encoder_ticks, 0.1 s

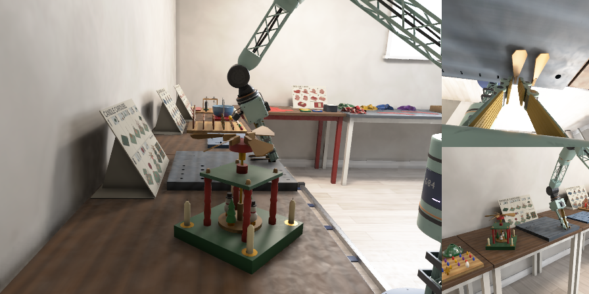R joints 15 49 99 -11 56 -9, 660 -226 65, -43 -4 -90, 3 -100 3, 16. Torso joints 149. Camera 917 1035 381, -4 -97 -22, -100 3 3
2221,2608,3178,1925,2688,1950,16,149

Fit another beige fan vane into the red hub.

2222,2609,3178,1925,2689,1950,0,149
